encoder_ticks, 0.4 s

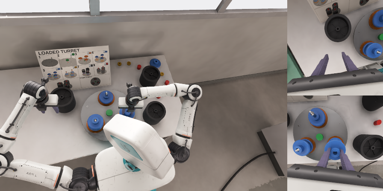R joints 118 26 -93 112 -64 89 -83, 350 -64 182, 0 0 -100, -21 -98 0, 39. L joints 122 61 -103 98 107 -103 25, 438 346 204, 1 0 -100, -20 -98 -1, 57. Torso joints 329. Base. Camera 32 146 1196, 35 -30 -89, -28 -94 20
3387,2349,985,3323,1323,3063,1103,39,3435,2746,880,3162,3263,874,2335,57,329,0,0,2048

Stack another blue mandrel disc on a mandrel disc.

3338,2353,950,3356,1260,3019,1119,29,3435,2746,880,3162,3263,874,2335,57,329,0,0,2048
